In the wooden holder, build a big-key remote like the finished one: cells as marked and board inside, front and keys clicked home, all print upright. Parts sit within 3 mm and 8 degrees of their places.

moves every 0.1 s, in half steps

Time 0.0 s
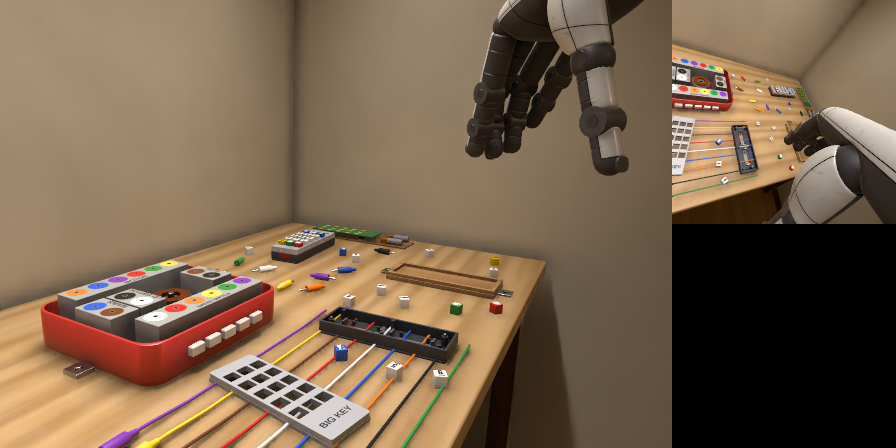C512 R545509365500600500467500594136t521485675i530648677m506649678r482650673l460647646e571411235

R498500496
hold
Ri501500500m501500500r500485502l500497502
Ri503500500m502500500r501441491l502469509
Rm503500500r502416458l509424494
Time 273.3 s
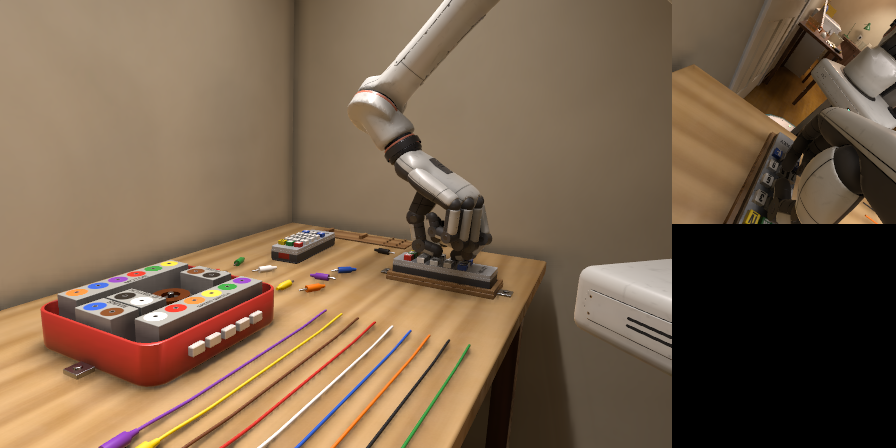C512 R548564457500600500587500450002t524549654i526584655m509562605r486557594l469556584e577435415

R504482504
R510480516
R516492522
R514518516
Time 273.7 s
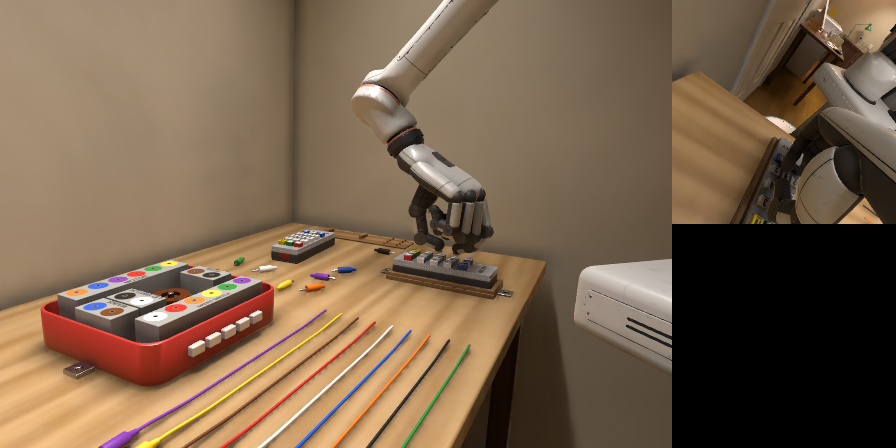C512 R549562460500600500587500451002t524549654i525584657m509562605r486557594l469556584e579434416

R506532506
R498506502
R492482506
R478480514
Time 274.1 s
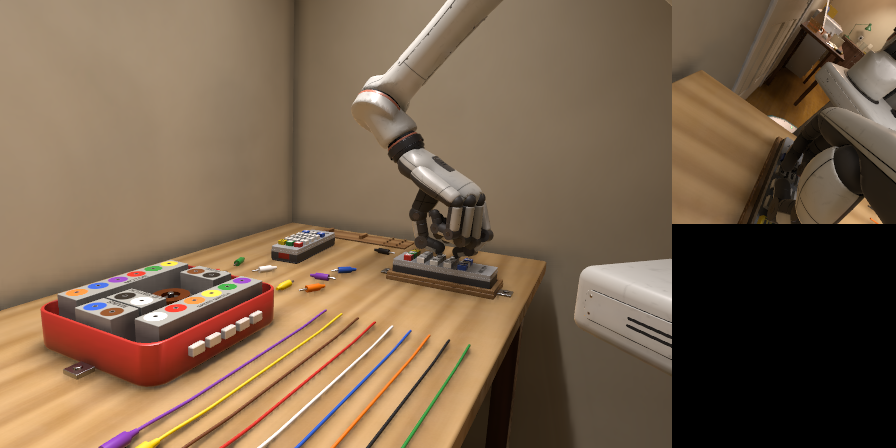C512 R549563461500600500587500451002t524549654i525584657m509562605r486557594l469556584e578436417

R468486518
R462498520
R462502520
R476520514
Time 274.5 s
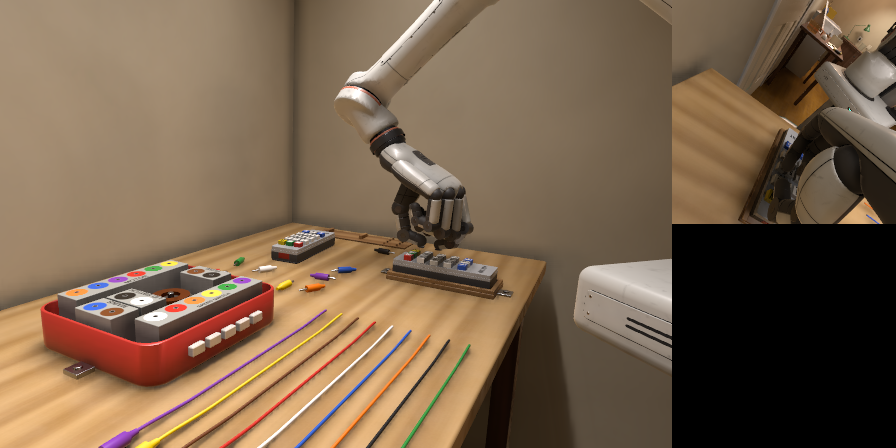C512 R541562465501600500587499451002t524549654i525584657m509562605r486557594l469556584e574441419

R490532506
R498506500
R498482494
R492480484
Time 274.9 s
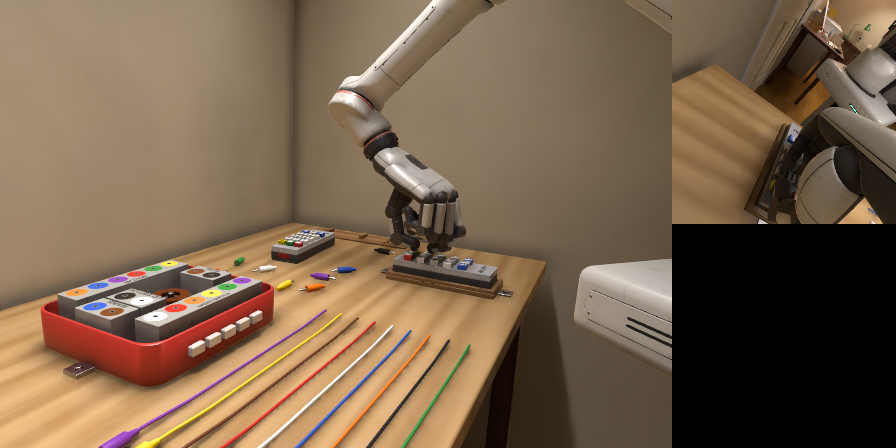C512 R539563466500600500587500451002t524549654i525584657m509562605r486557594l469556584e572442420

R490490476
R494516480
R498530492
R502506496
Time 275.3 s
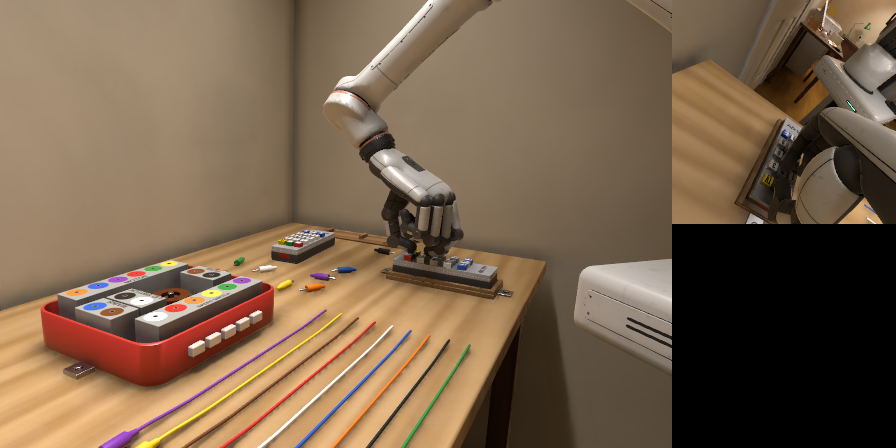C512 R537564462500600501587500451002t524549654i526584655m509562605r486557594l469556584e571442419

R500482494
R494480484
R488490476
R492516480
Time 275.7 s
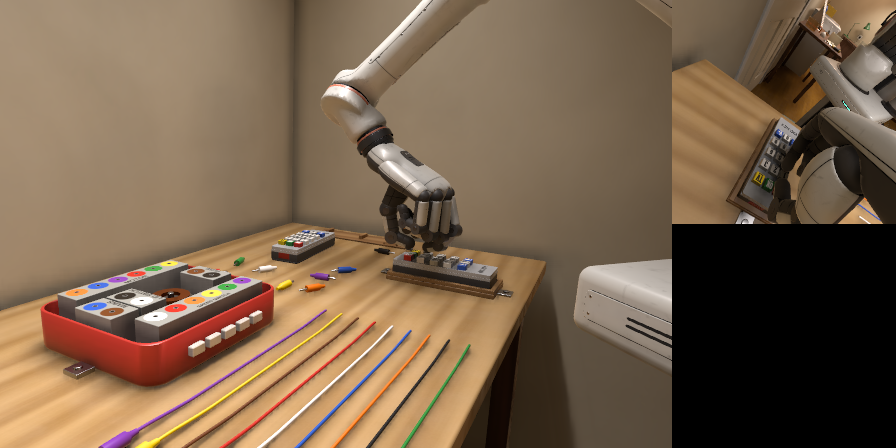C512 R536562459500600500587500451002t524549654i525584657m509562605r486557594l469556584e571441417

R498536492
R502528498
hold
hold
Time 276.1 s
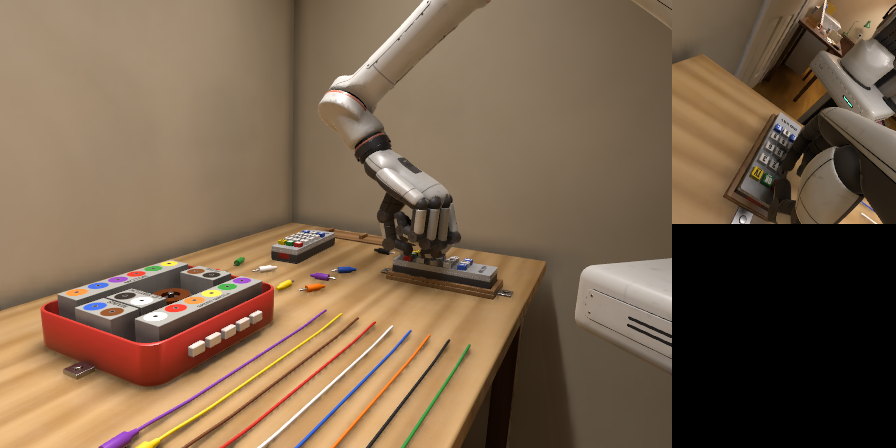C512 R535564458500600501587500450002t524549653i526584654m509562605r486557594l469556584e570442417

R502498500t500491502i498509503
R502478500t500483504i497517503
R506464500498496500500t499478503i496526504
R510456500500488502500t497486506i497516506
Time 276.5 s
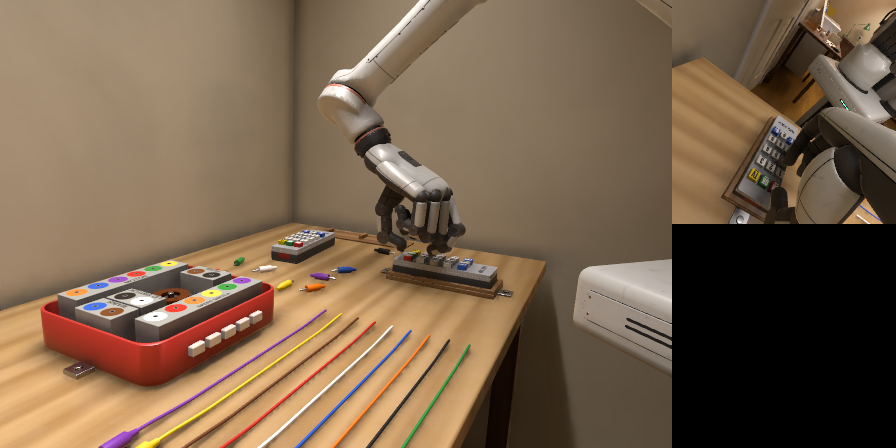C512 R535560458500600500588500452026t524534657i523600658m509562605r486557594l469556584e572440416

R520448502502468504500i499505505
R532440504502446506500t498500503
R540446508502432510500i500497500
R542460512502422514500
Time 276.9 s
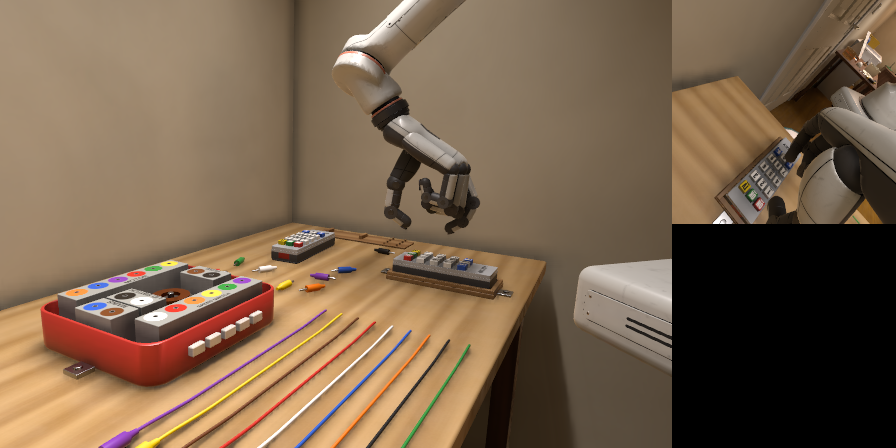C512 R541549460494600500599506486034t521528661i522605663m509562605r486557594l469556584e581428407

R538478516502418516500t501500500
R534492520498416518500
R528498526494418518500
R524498530492420516500
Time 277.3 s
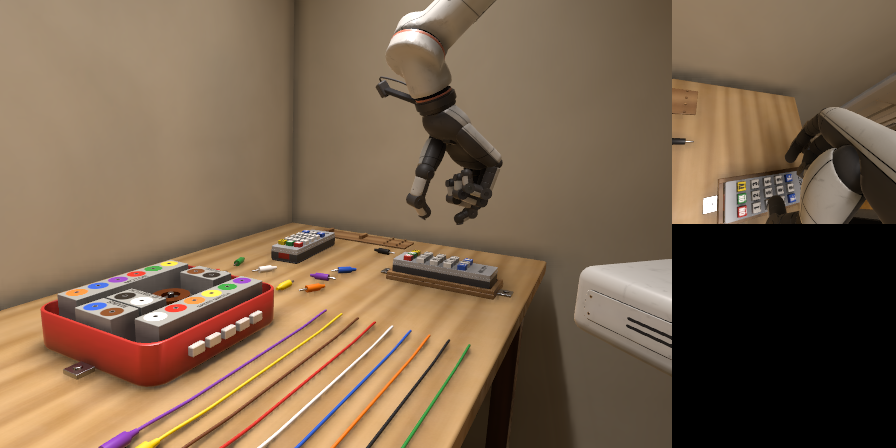C512 R547547464482598489586521546034t522528661i522605662m509562605r486557594l469556584e597417397

R518498532490420514500
R516498534490422512500
R514498536492426508500
R514498538494428506500
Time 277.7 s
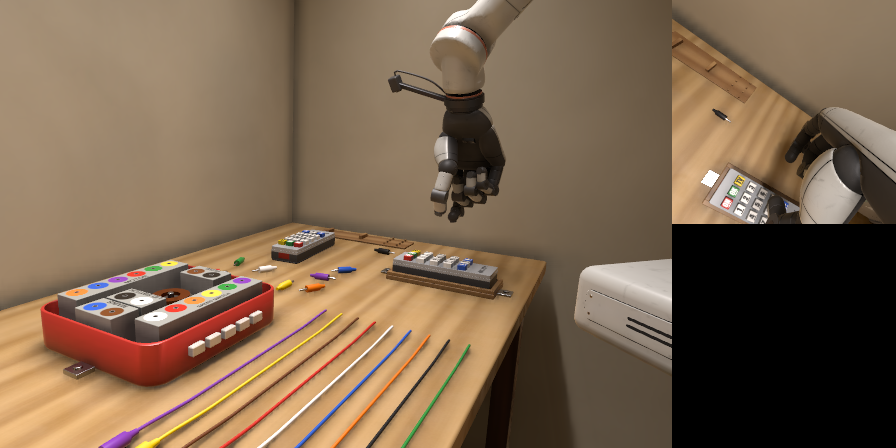C512 R550547470486594471544533584034t522528661i522605662m509562605r486557594l469556584e605415396

R516498536496430504500
R520498532500434502500
R522496530504434502500
R528496522508438502500
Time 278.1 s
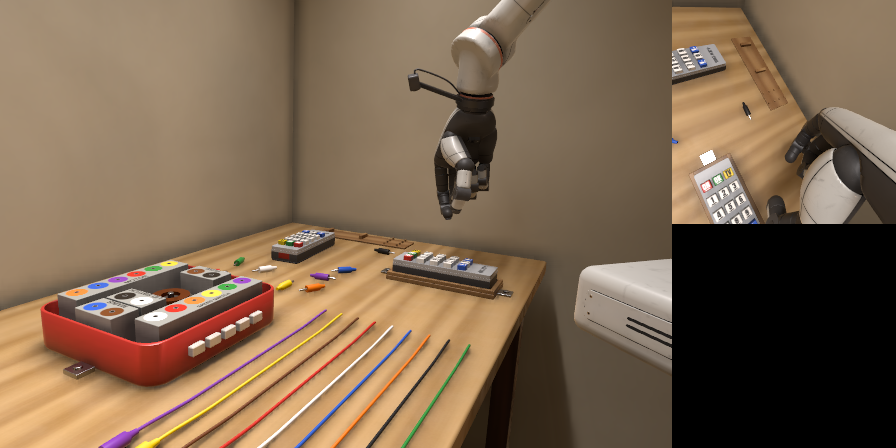C512 R554547477502594465496535593034t522528661i522605662m509562605r486557594l469556584e607415399

R532496516510442504500
R534498510512446504500
R532498502512456506500
R528498494512466506500
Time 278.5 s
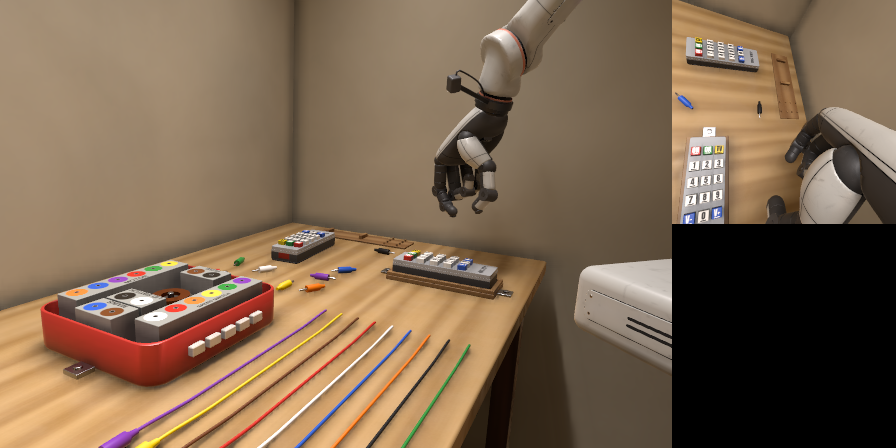C512 R561547479512596475458528586034t522528661i522605662m509562605r486557594l469556584e612413396

R526498492512470508500
R526498492510470508500
R526498492510470506500
R524498488508472508500
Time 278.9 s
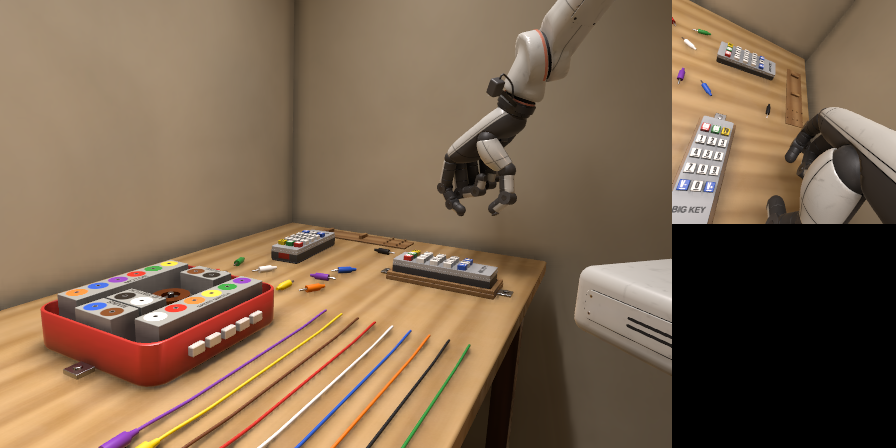C512 R567546479512598486438518576034t522528661i522605662m509562605r486557594l469556584e616412392

R522500486508474510500
R520500486508474510500
R520500486508474508500
R520500486508476510500
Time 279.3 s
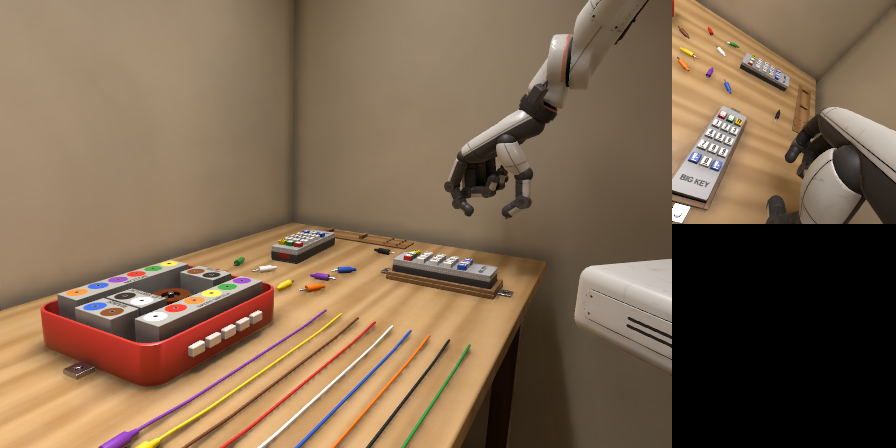C512 R571547476507600494423509563034t522528661i522605662m509562605r486557594l469556584e619411389

R520498486508476510500
R520500484506476510500
R514500488504482508500
hold
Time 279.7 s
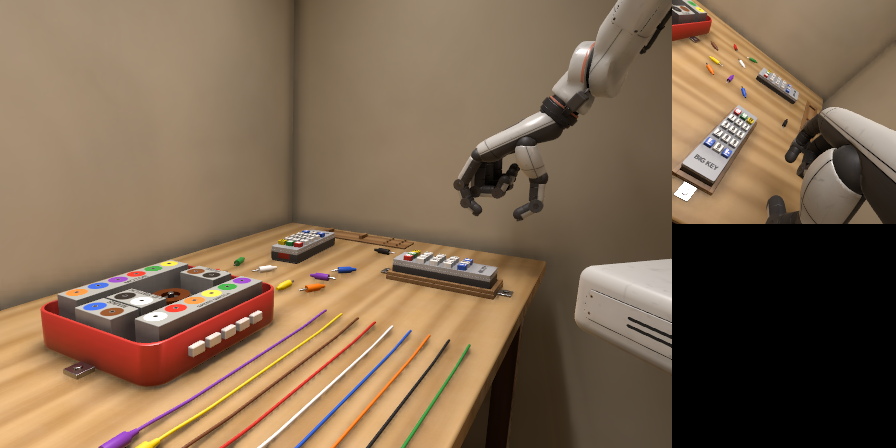C512 R574546473500600501413500550034t522528661i522605662m509562605r486557594l469556584e621411388

hold
hold
hold
hold
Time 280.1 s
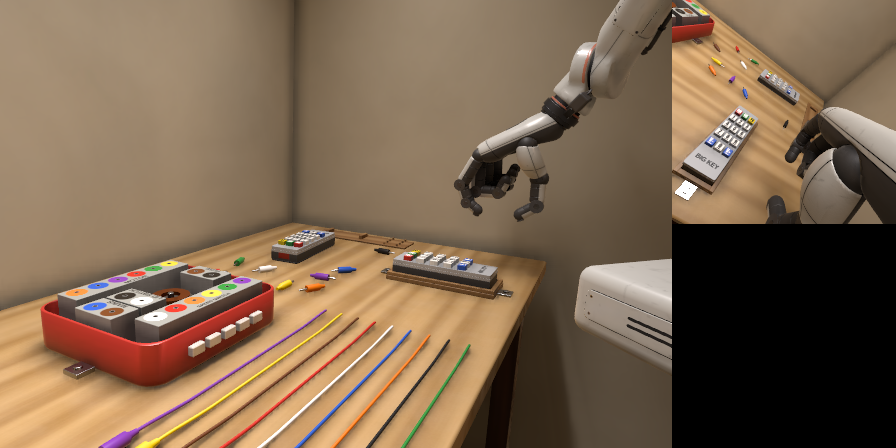C512 R574546473500600500413500549034t522528661i522605662m509562605r486557594l469556584e621411388

R500500498
hold
hold
hold
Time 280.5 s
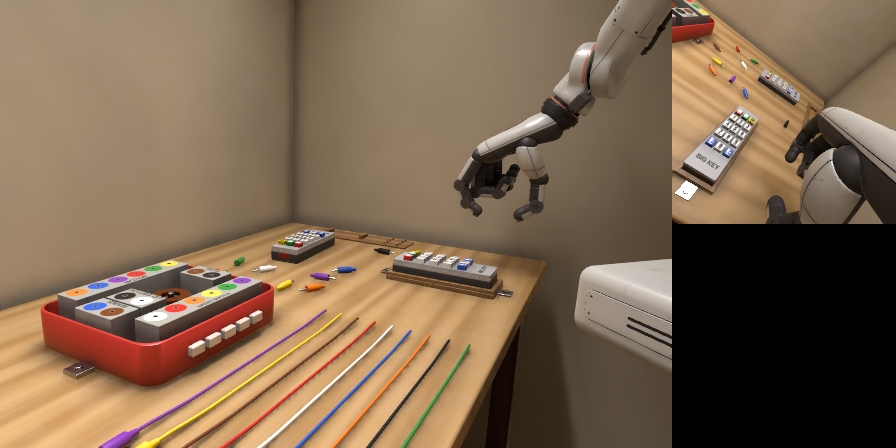C512 R574547473500600500413500549034t522528661i522605662m509562605r486557594l469556584e621411388

hold
hold
hold
hold
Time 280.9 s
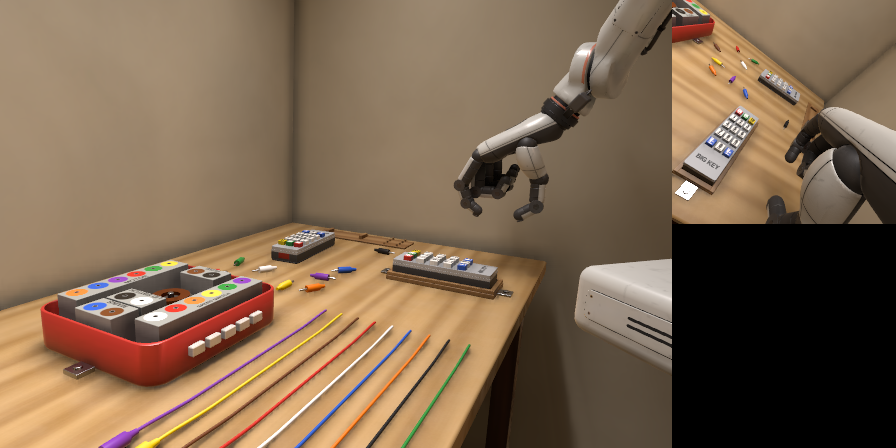C512 R574547473500600500413500549034t522528661i522605662m509562605r486557594l469556584e621411388

done
